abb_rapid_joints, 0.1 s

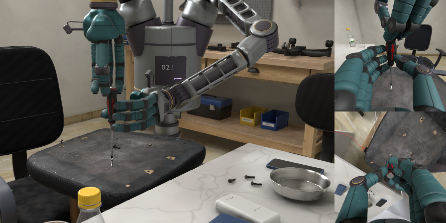R joints 25 59 39 71 -58 69 -150, 834 -262 228, 0 1 -100, -100 7 0, 16, tips 0 -22 230, 37 7 232, 0 22 233, -37 18 234. L joints 32 102 41 90 121 43 -138, 828 -239 134, 75 -67 -1, -67 -75 0, 18, tips 0 26 232, 37 -26 234, 0 -20 235, -37 -14 234. Torso joints 175. Camera 2074 -178 461, -97 8 -25, 8 100 1
T_ROB_R: MoveAbsJ [24.6,59.4,38.9,70.8,-57.8,69.3,-150.2], vmax, fine, tool0;
T_ROB_R: g_MoveTo 15.9;
T_ROB_R: Set_thumb [0.0,-22.4,230.3];
T_ROB_R: Set_index [36.8,6.9,232.3];
T_ROB_R: Set_middle [0.0,21.8,233.5];
T_ROB_R: Set_ring [-36.8,18.2,234.1];
T_ROB_L: MoveAbsJ [31.7,102.2,41.4,90.3,121.1,43.1,-137.7], vmax, fine, tool0;
T_ROB_L: g_MoveTo 18.4;
T_ROB_L: Set_thumb [0.0,26.3,232.1];
T_ROB_L: Set_index [36.8,-25.8,233.8];
T_ROB_L: Set_middle [0.0,-20.3,234.9];
T_ROB_L: Set_ring [-36.8,-14.0,234.4];
Set_torso [174.7];

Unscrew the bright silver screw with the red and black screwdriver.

T_ROB_R: MoveAbsJ [24.5,59.4,38.8,70.7,-57.7,69.2,-149.3], vmax, fine, tool0;
T_ROB_R: g_MoveTo 1.4;
T_ROB_R: Set_thumb [0.0,-21.4,229.8];
T_ROB_R: Set_index [36.9,7.6,232.4];
T_ROB_R: Set_middle [0.0,19.8,233.0];
T_ROB_R: Set_ring [-36.9,15.7,233.6];
T_ROB_L: MoveAbsJ [31.7,102.2,41.4,90.3,121.0,43.0,-137.6], vmax, fine, tool0;
T_ROB_L: g_MoveTo 3.6;
T_ROB_L: Set_thumb [0.0,20.8,230.2];
T_ROB_L: Set_index [36.9,-23.0,233.5];
T_ROB_L: Set_middle [0.0,-18.5,234.0];
T_ROB_L: Set_ring [-36.9,-11.4,233.5];
